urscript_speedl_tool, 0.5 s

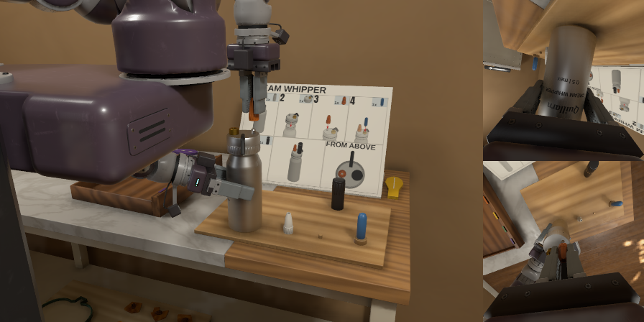R 21 167 805, 0 100 0, 84 0 -54, 17. L -4 340 806, 93 33 16, -17 0 99, 76. Base. Camera 447, -1 33 94, 100 2 0

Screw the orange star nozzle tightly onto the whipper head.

speedl(in_tool([-0.001, -0.002, 0.006, 0.00, 0.00, 0.00]), a=5) # right
rq_move(255) # right
speedl(in_tool([0.000, 0.000, 0.000, 0.00, 0.00, 0.00]), a=5) # left
rq_move(77) # left
set_base([0.000, 0.000, 0.000])
